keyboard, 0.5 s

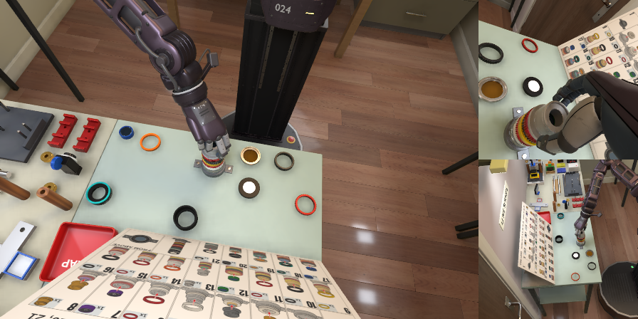R -20 497 295, -1 100 1, 62 2 -79, 49, tips 13 9 105, 20 70 106, 5 70 106, -8 34 55, -18 33 50. Base. Camera 621, 7 89 45, 100 -8 0

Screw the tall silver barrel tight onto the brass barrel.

> d1 s1 q31
